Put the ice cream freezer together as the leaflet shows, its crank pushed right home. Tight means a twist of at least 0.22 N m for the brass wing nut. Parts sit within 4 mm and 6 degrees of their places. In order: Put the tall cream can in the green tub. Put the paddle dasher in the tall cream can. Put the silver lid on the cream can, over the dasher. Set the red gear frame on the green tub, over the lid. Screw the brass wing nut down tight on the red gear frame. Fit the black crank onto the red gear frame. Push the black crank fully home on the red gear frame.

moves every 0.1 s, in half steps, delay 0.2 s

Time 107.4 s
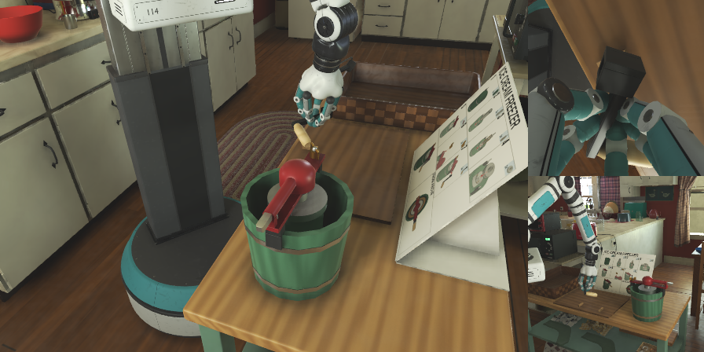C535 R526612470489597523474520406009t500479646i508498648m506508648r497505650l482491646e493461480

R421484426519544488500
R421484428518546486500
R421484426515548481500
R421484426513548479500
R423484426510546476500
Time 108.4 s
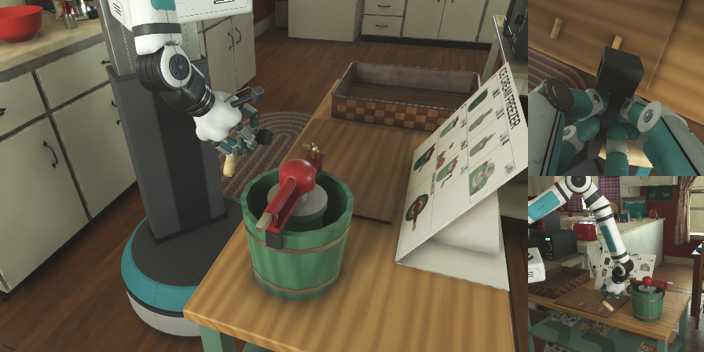C535 R486604427551578536430562464009t500479646i508498648m507508648r497505650l482492646e446462447

R449490412484532473500
R454492409481528475500
R460494408476526478500
R467494406474524479500
R473494405472520481500t501514493r515474480l517518487
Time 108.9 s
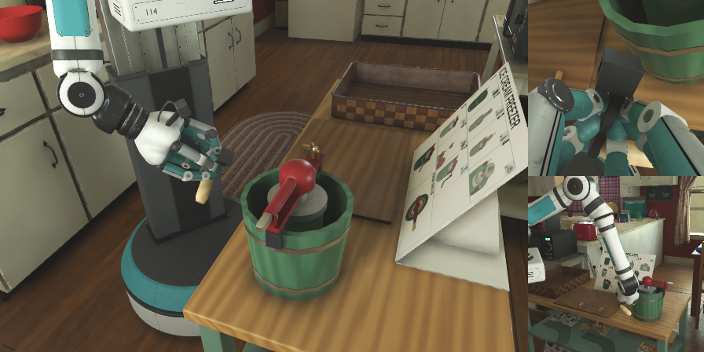C535 R473601401577563507440577477009t500479646i508498648m507508648r497505650l482492646e427470441

R478496404469518482500
R480498403469516484500
R486498402466514486500t501514493i478503485
R501498402464512489500t501514493
R517498403461508491500t501514493l517519487
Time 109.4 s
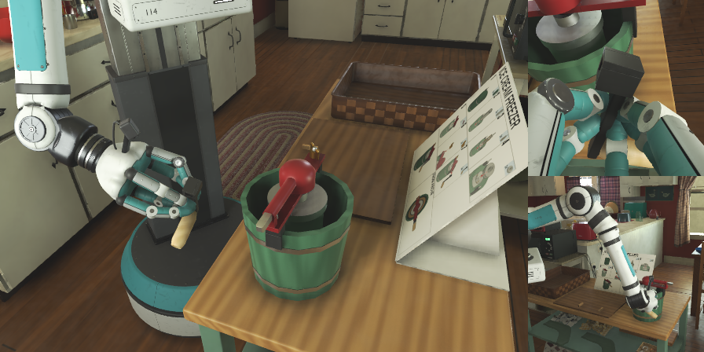C535 R465600373586545477449579467009t500479646i508498648m507508648r497505650l482492646e419482436

R543496414462504489500t501514493
R567498426464500489500t501514492
R584498442465498492500t501514492r515473479
R592498458467496490500t501514492
R583498472475496492500t502514493
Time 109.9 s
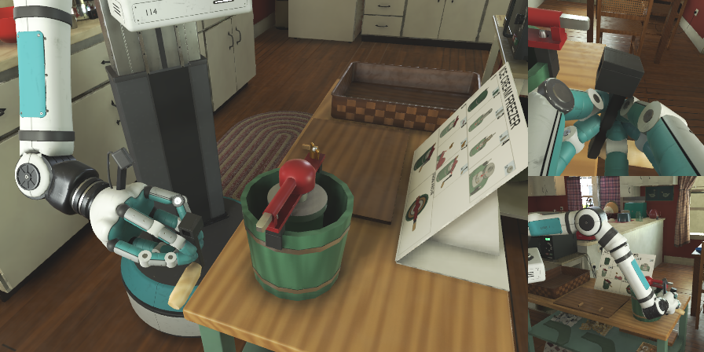C535 R473599347588524460455569443009t500479646i508498648m507508648r497505650l482492646e423501431

R564498482482496496500t502514493
R536496494490498498500t502514493l517520486
Rt502514493
Rt502514493i478502486
Rt502514493l516520486
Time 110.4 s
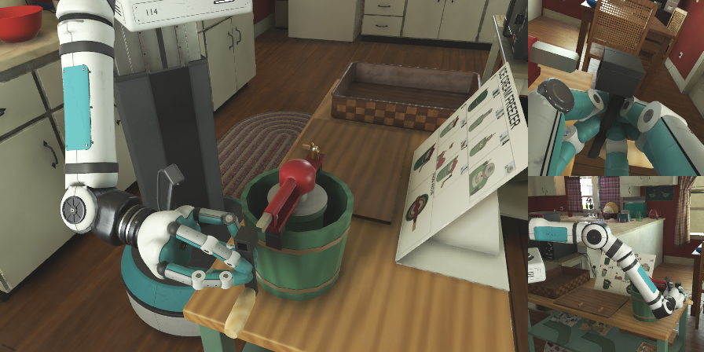C535 R491599339591511459461559429009t500479646i508498648m507508648r497505650l482492646e433514429

Rt502514493
Rt502514493
R501498502t502514493
R503498503t502514493
Rt502514493
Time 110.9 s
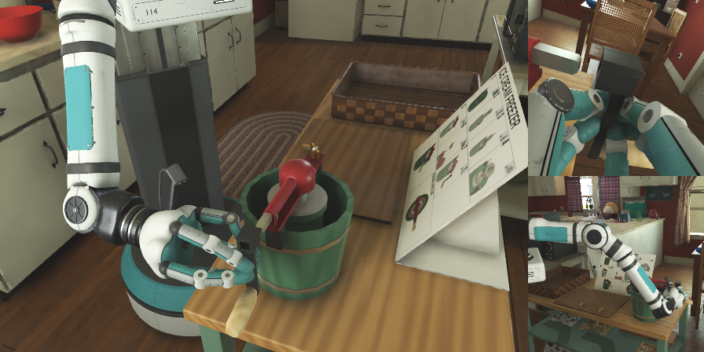C535 R491599339591510459461559429009t500479646i508498648m507508648r497505650l482492646e433514429

Rt502514493
Rt502514492r515472478
Rt502514492l516521486
R501498504500502500500t502514492i479502486
R502498509500506502500t502514493
R501500513499510504500t502514493
R501502513499510506500t502514493
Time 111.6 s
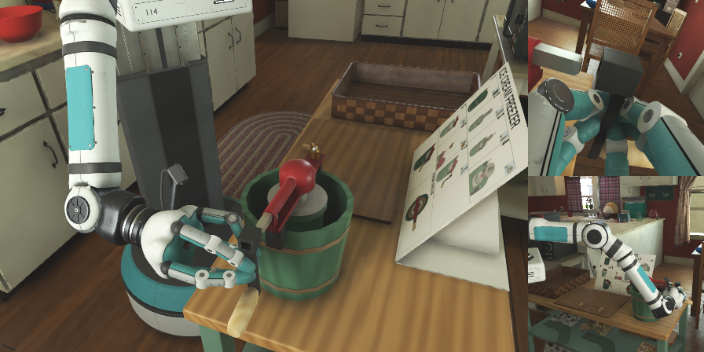C535 R492599339590510459461559429009t500479646i508498648m507508648r497505650l482492646e434513429

R504500511499508504500t502514492
R504498511t502514492
R504498511498500501500t502514492
R504498509495498503500t502514493
R502496507493498504500t502514493
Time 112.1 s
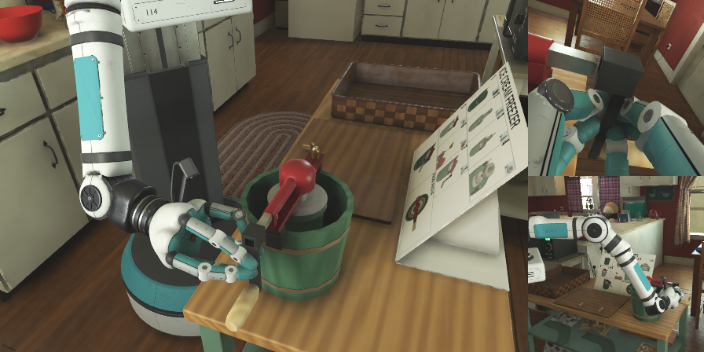C535 R492600342587513452454557432009t500479646i508498648m507508648r497505650l482492646e435508430

R502494507488496505500t502514493i479501487
R502494509485494505500t503513493r515471478l516522486
R504494509482494506500t503513493
R504492509482494508500t503513493r515471477
R505492512482494508500t503513493i479500487
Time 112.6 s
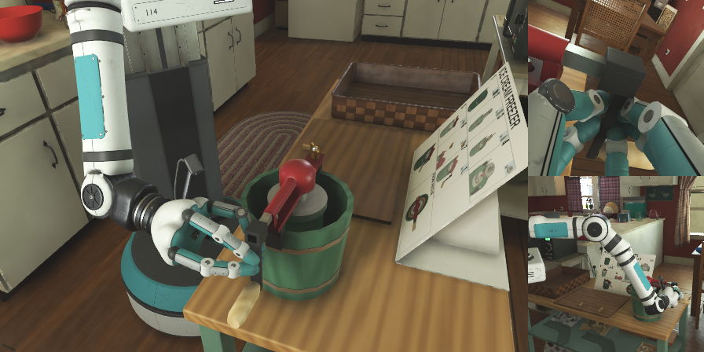C535 R493600343587513453453549427009t500480645i508499648m507509648r497506650l482492646e435507430

R505492514484496506500t503512494i479499487
R508494516t503512494
Rt503512494
R507498512t503512494i479498487
Rt503511494
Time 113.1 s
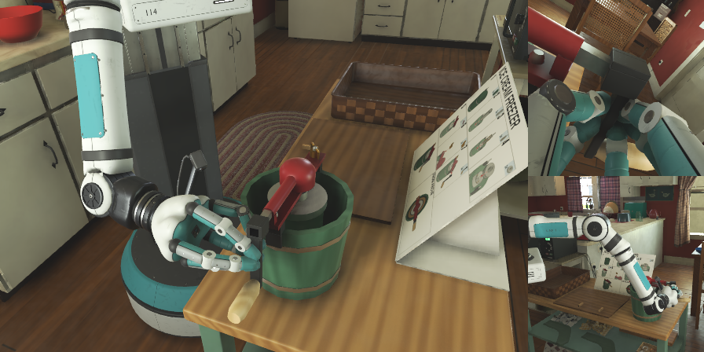C535 R493599344588512454453537420009t500481645i508499648m506509648r497506650l482492646e436506430

Rt503511494i479497487
Rt503511494
R504502509504500499500t501506497i489500494m492488492r508484490l510510494
R502504507516504494500t500501500i500501500m500499500r501500500l501500500
R501504504523506489500t500499500i501500500m501500500r500501499l499500500
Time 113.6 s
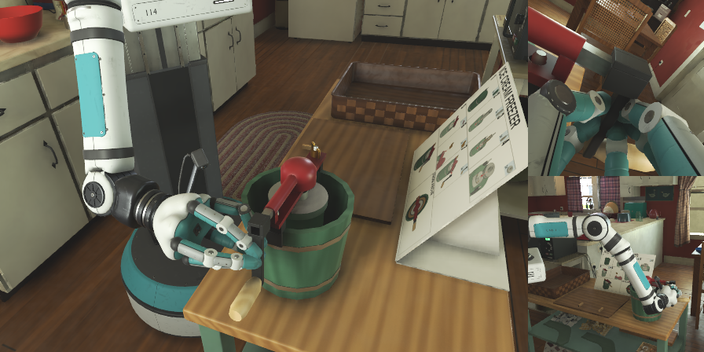C535 R494598344588511454453538420009t500481645i508499648m506510648r497506650l482492646e436506430

R500500502526506488500i501499500m500499499r499501497
R498500501521506491500t500499499i501498499m499498498l499501499
Rt500499499m499499498r498501497l499500499
Rt500496499i504498499m502502498r496504498l495499499
R498498500t500491500i509496499m505506498r492509498l490499500
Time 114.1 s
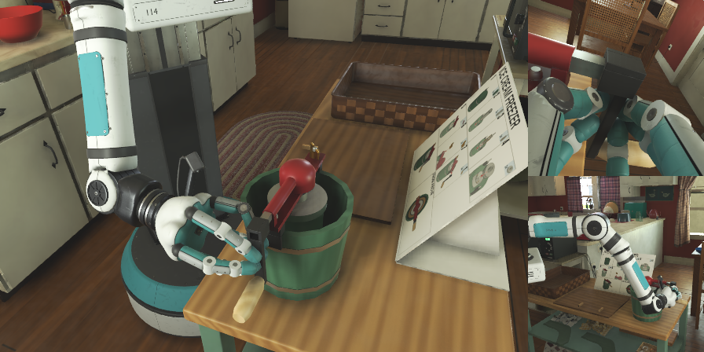C535 R494600345587513452454557432015t500478646i510499648m509513649r496509648l480491646e436506430

R488496507t500488501i513494500m507509499r488514498l487499501
R469494519502500500500t500491501i513494500m506508499l492500501
R457480525514490503500t500498501m504505500r494507501l498500501
R455462524533476510500t500502500l502501500
R467446517544466521500t500496500i509497500m505506500r496506501l495499500
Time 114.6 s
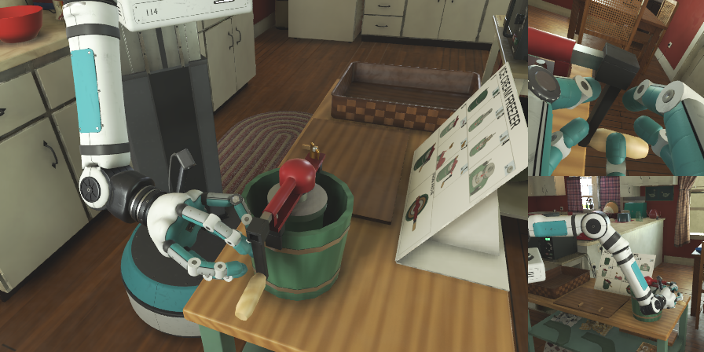C535 R489599347587515453454558433041t500466646i523493647m515521647r485521645l469490646e434504430

R484438506545464535500t500491500i511496500m507509500r494508500l491497500
R500434502538468548500t500488500i512496500m508510500r493510500l488496500
R510436502532476557500t500488500i512496500m508510500r493510500l488496500
R519442507526484562500t500489500i512496500m507510500r493510500l489496500
R531448509520490564500t500489500i512496500m507510500r493510500l489496500
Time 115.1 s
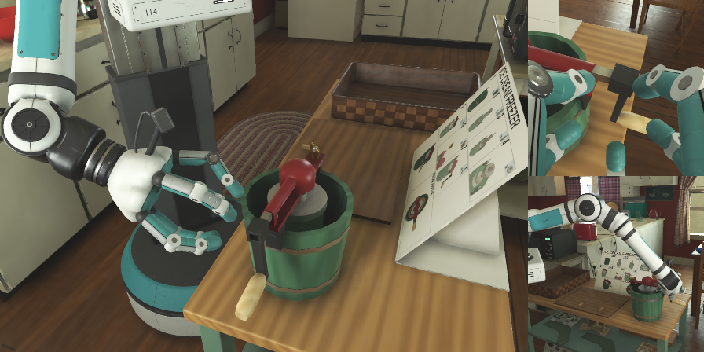C535 R484586351584553490451567444062t500457647i536489647m522530647r478530646l461487647e430487433

R542458514510494568500t500489500i512496500m507510500r493510500l489496500
R549468518504498569500t500488500i511496500m507510500r493510500l488497500
R556482522496504569500t500488500i511496500m507510500r493510500l488497500
R562498525488506567500t500489500i511496500m507510500r493510500l488497500
R554518523482506559500t500489500i512496500m507510500r493510500l489496500
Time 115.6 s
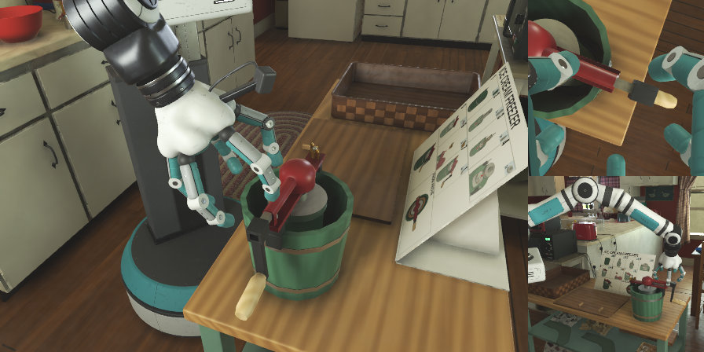C535 R492576354538593502422533447097t500440647i552483647m532545647r468544647l444482647e447472441

R534540514480506549500t500489500i512496500m507510500r493510500l489496500
R517548508486504534500t500490500i511497500m507509500r493509500l490496500
R505546503492502515500t500494500
R498532501t500498500l498499500
R495514503t500501500
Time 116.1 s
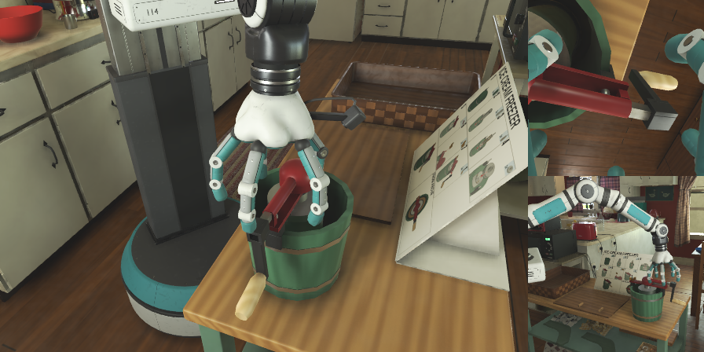C535 R501585358494599487414488450132t500423647i569478647m543559647r457559647l428476647e466473447

Rt500502500l502501500
Rt500502500
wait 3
R496498499
hold
hold
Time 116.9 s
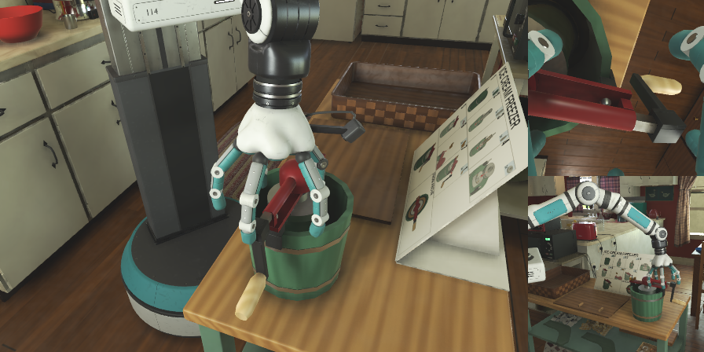C535 R501588358494599486414488451134t500424647i571477647m544561647r456560647l428477647e467475446

hold
Rt500503500i498500500m499498500r502498500l502501500
R498496501t500507500i494501500m497496500r504495500l506502500
R498496501502500499500t500510500i491503500m495493500r506492500l509503500
R497498503507500498500t500510500i490503500m494492500r507491500l510503500
Rt500507500i490504500m494492500r507491500l511503500
Rt500505500i490504500m500501500r507491500l511503500
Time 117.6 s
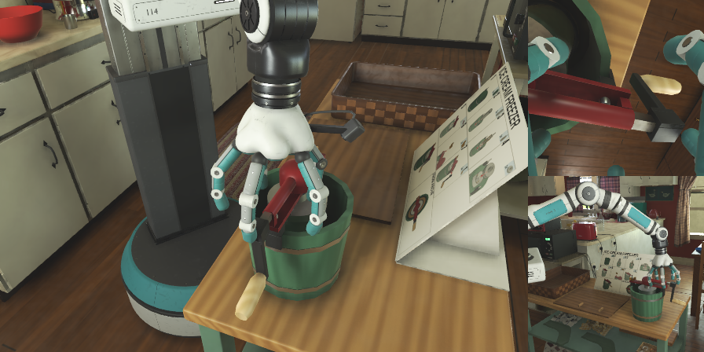C535 R501588358494599488414489450120t500432647i565479647m541556647r460555647l435479647e466475446

R500498502t500504500i489504500m501502500r507490500l511504500
Rt500505500i489503500r507490500l511504500
Rt500507500i489503500r507490500l511504500
Rt500507500i489503500r507490500l511504500
Rt500509500i489504500r507490500l511504500
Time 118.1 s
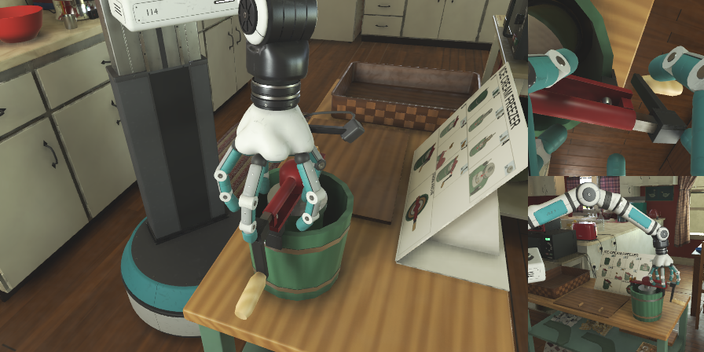C535 R501588358495599489414490450104t500441647i550484647m541556647r470541647l450484647e466476445

Rt500510500i488504500r507490500l511504500
Rt500511500i488504500r507490500l512504500
Rt500511500i488504500r507490500l512504500
Rt500511500i488504500r507490500l512504500
Rt500511500i488504500r507490500l512503500
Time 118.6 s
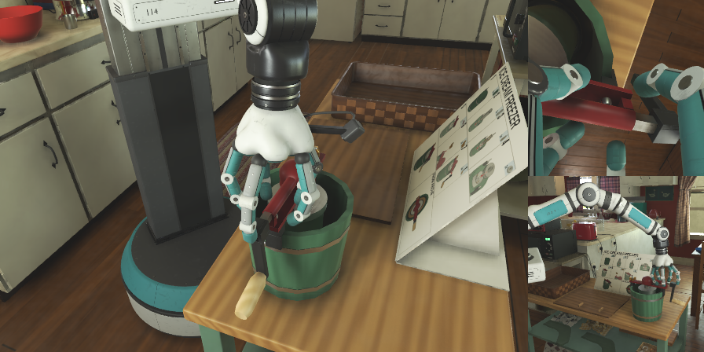C535 R501588358495599489414490450083t500455647i533489647m541557647r480527647l466489647e466476445

Rt500511500i488504500r507490500l512503500
Rt500511500i488504499r504495499l512504499
Rt500512500i493502499r504495499l501500499
Rt500505500i497501499r502498499l505501498
Rt500503497i494502496m496495500r504494497l511501494
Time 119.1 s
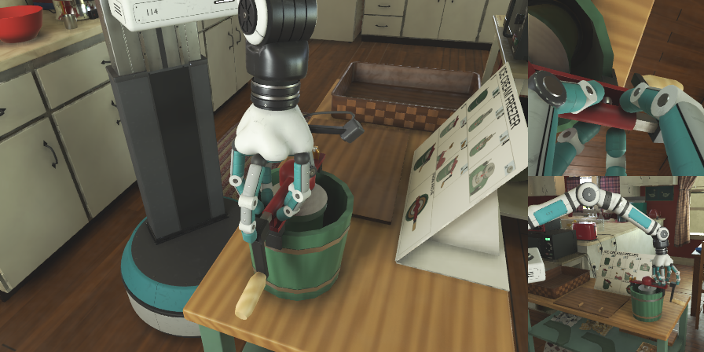C535 R501588358495599490414490450062t500471647i517495647m541557647r489515647l479495649e466476445

Rt500504496i491503494m493491500r506492495l517502492
Ri492503495l516502493
Rr505494496l514501494
Rt500507497i491504495m494492501r505494496l514500494
Ri490505495m493491501r506493495l515499493
Rt500508496i489505494m492490500r506492494l516499492
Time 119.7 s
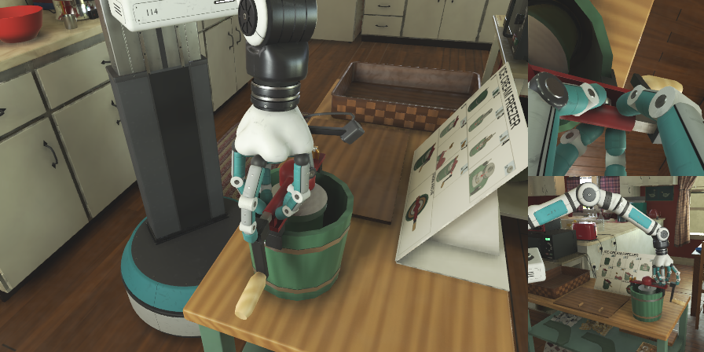C535 R501588358495599489414490450056t500474646i514494646m540554647r491511645l481496647e466476445

hold
Ri490505494l516498492
hold
hold
Rr507493495l516497492
hold
Rm492491500l517496492
hold
Rl517495493
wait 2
R499496504498500500500t500515492i481509487m485481498r512485488l527498484
R499496504496500501500t500525485i469512474m475467492r520475475l539502471
R499496504496500501500t500528482i465514468m471461489r522472470l543503465
R499496504496500501500m475465490l542502466
R499494504495500503500m483476494r522472470l542501466
R499494504495500503500t500527483i465513468m489485496r522472469l543500465
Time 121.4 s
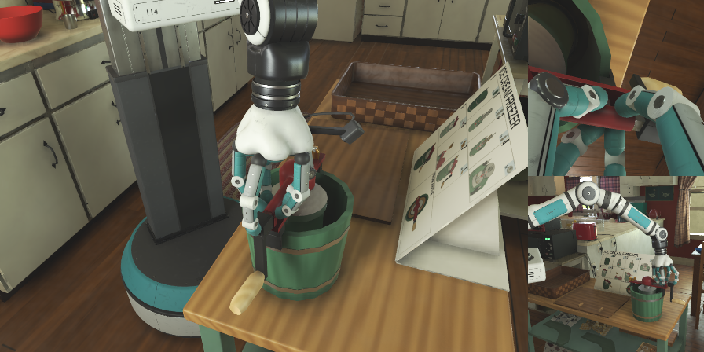C535 R501588358494599486414488451042t500475645i513494645m529541645r491510645l482497646e466475446

Rm490486496l543499465
R499494504496500501500
R499494504493498502500t499527483i464512468r521471469l542497466
R499494504495498503500
R499494504495500503500t499526484r520471470l542495467
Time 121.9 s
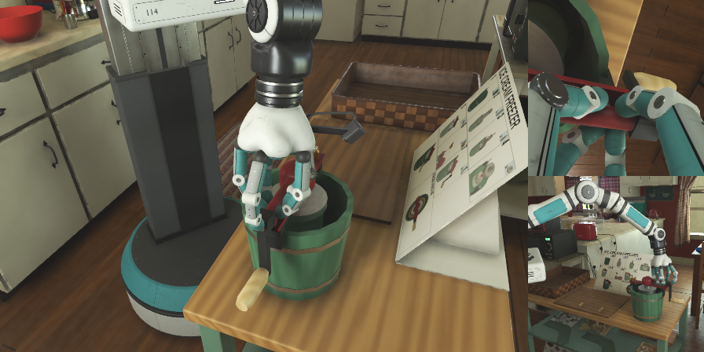C535 R501588358492598482414484452040t500476645i513494645m527537645r492510645l483497646e467473447

R499496504493498502500
R499496504493498502500t499526483i464512467m489487496r519471470l542494466
Rt499526484
hold
R499496504496500501500t499525484m490488496r519472471l543493466
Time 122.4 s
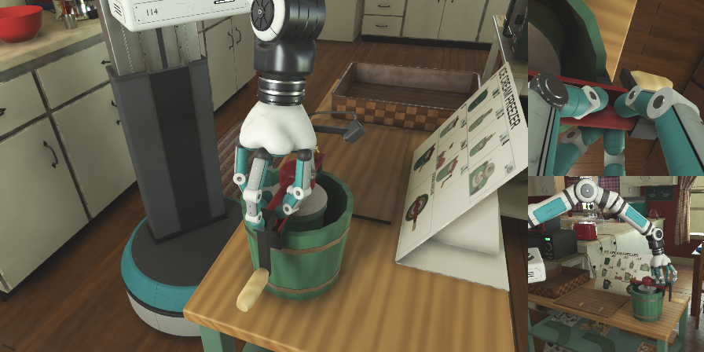C535 R501588358490597478414480452039t500476644i513494645m527537646r491509645l483497646e468472448

Rt499525484i464511468l543492466
Rt499526484m490489496
Rt499526484m491489496l543491466
Rt498526484m491490496r518472472l543490466
Rt498525484
Rt498526484l543489465
Rt498526484m492491497
Rt498526484
Rt498526484
Rt498525484i465511469
Rt498520489i472508478m494493498r514478481l538495473
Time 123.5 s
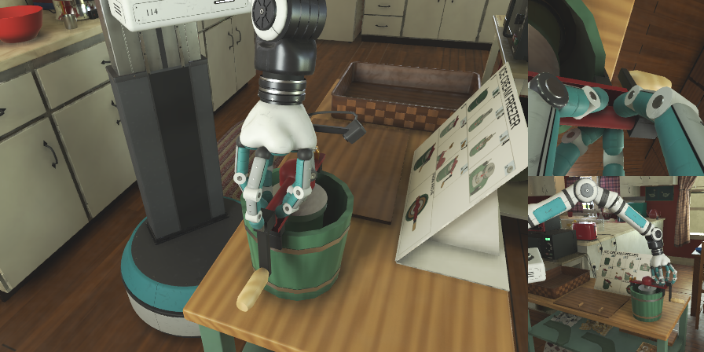C535 R501588358489597477414479453039t500476644i513493645m527538646r491508644l483497646e468472448

R499494504t500507497i489503494m498498500r505492495l514497494
Rt500499500i500501500m500501500r500501500l500500501
Ri501500500l500499500
Rt500500499m501501499r500500499l500499499
R498496501t500500499i501500499r500500499
R498492501t500498499i502499499m502502500r499501499l499498499
R497476503t500492501i510498500m504505501r495508500l493495499
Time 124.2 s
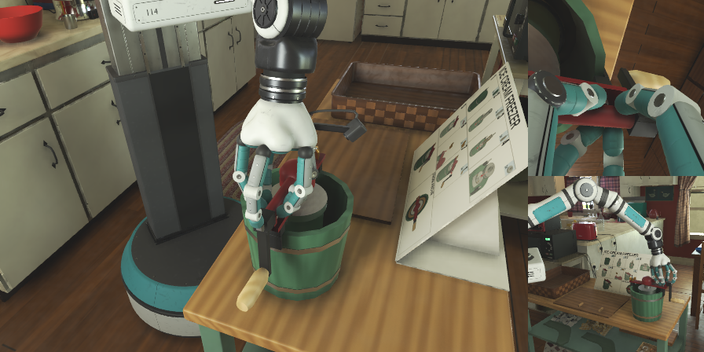C535 R501588358489597476414479453044t500473645i515493646m528539646r489511645l480497647e468471449

R499456504t500486501i516496501m506508501r491515501l485491499
R502434500t500484501i521495501m507509500r488520501l480490499
R511416498t500486501i521495501m507510500r488520502l482493500
R530410497t500489501i518495501m507510500r490517501l486495501
R547414495t500490501i515496501m507510500r491513501l488496501
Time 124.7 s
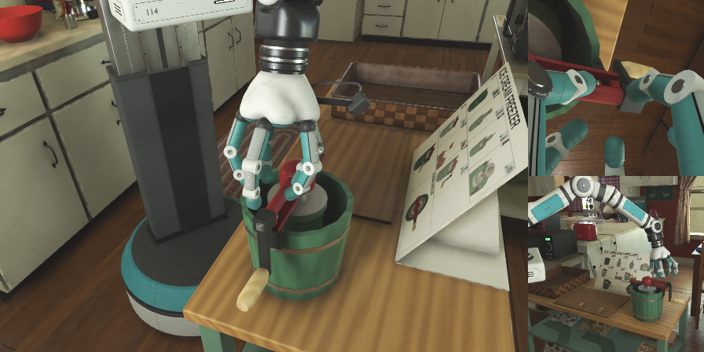C535 R502576358489596476415479453073t500458646i531489646m534547647r480526646l464488646e467466451

R548432495t500489500i513496500m507510500r492511500l489497500
R540452497t500489500i513496500m507510500r492511500l489497500
R521476499t500488500i512496500m507509500r493510500l489496500
Ri510497500m505507500r494508500l491497500
Rt500496500m503503500l494498500
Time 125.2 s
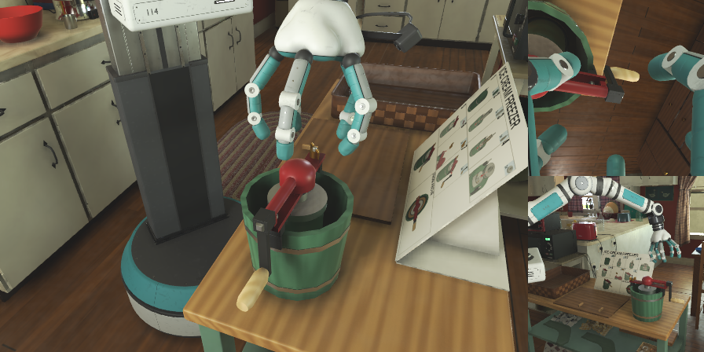C535 R513558357489596476415479453112t500441647i553482647m545562647r467545647l447483647e470464455

R496496501
Rt500501500m499498500
hold
Rm498497500
Rm498498500
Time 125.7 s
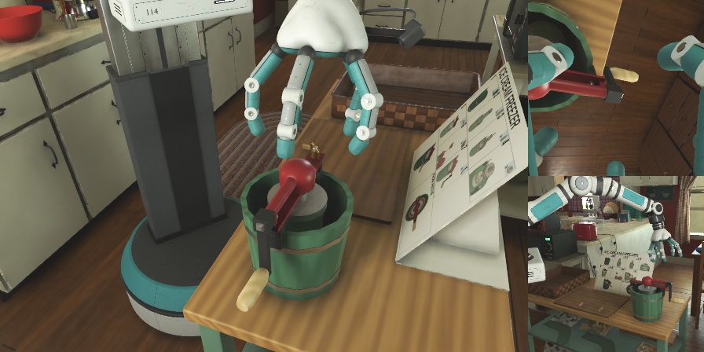C535 R514558357489597476415479453124t500436647i561480647m548566647r462551647l440480647e470464455

Rm498498500
Rm498498500
Rm498498500
Rm498498500
Rm499497500
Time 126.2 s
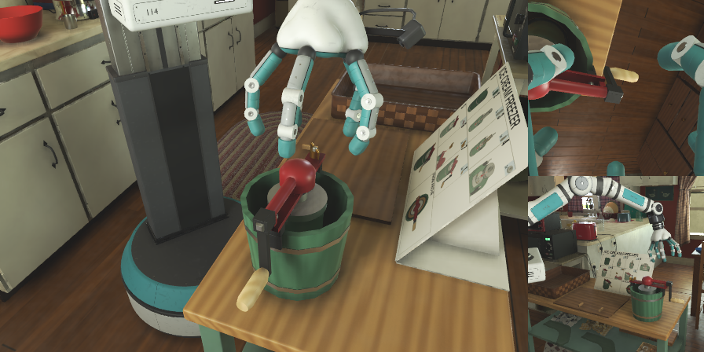C535 R514558357489597476415479453121t500436647i561480647m545563647r462551647l440480647e470464455

Rm499497500
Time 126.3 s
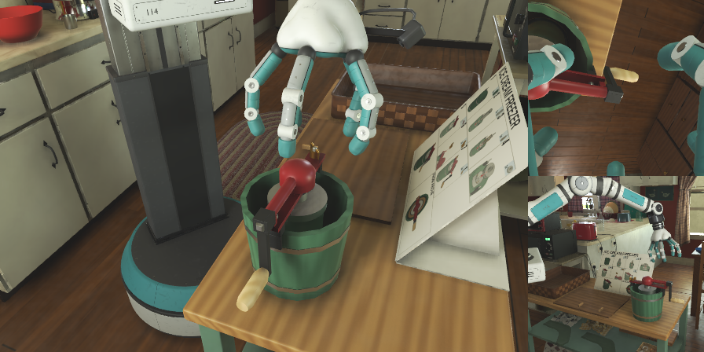C535 R514558357489597476415479453120t500436647i561480647m545562647r462551647l440480647e470464455

Rm498497500
hold
Rm498498500
Rm498498500
Rm498497500
Rm498497500
Rm498497500
Rm498497500
hold
Rm498497500
done
